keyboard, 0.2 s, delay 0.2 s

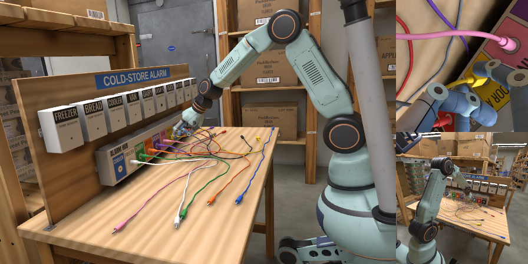R -103 306 1086, -57 79 21, -74 -61 27, 34, tips 0 28 102, 20 11 146, -20 12 147. Base. Camera 371, -2 26 97, 100 8 0

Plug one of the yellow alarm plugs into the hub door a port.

> x9 index -3 -1 -1 middle 3 -1 -1
